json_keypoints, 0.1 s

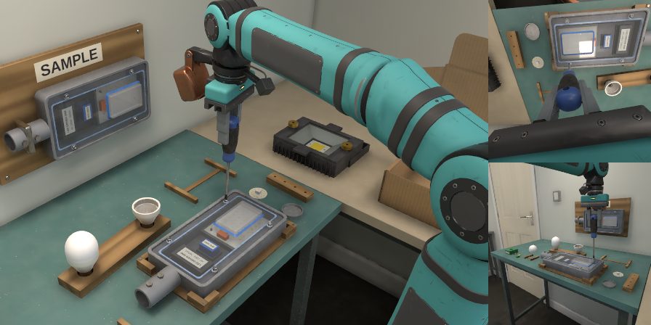R 533 23 216, 0 0 -100, -52 85 0, 31. Camera -263 468 751, 71 -43 -55, -49 -87 5
{"arm": {"points": [532.4, 23.6, 335.7, 546.1, 1.5, 215.8, 519.5, 45.3, 215.6]}}

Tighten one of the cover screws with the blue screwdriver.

{"arm": {"points": [532.7, 22.9, 336.7, 552.6, 15.5, 216.7, 513.5, 30.5, 216.6]}}
